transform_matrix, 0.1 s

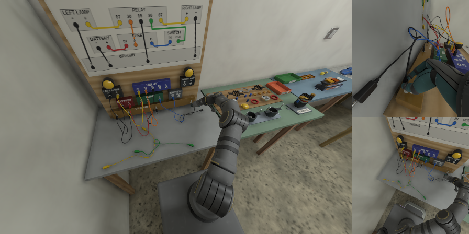R 643 -166 46, 71 1 -71, -1 100 0, 3, tips 14 27 104, 15 46 105, 5 38 53. Base. Head -15 48. Camera 16 138 669, 65 -17 -74, -26 -97 0
matrix: -0.705 -0.011 0.709 0.643 -0.009 1.000 0.008 -0.166 -0.709 -0.001 -0.705 0.046; gripper: 0.003; thumb: 0.014 0.027 0.104; index: 0.015 0.046 0.105; middle: 0.005 0.038 0.053
base: 0.000 0.000 0.000
head: -0.260 0.839

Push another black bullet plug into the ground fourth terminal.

matrix: -0.705 -0.012 0.709 0.648 -0.009 1.000 0.008 -0.164 -0.709 -0.001 -0.705 0.046; gripper: 0.000; thumb: 0.016 0.039 0.101; index: 0.016 0.034 0.100; middle: 0.005 0.037 0.053
head: -0.259 0.839
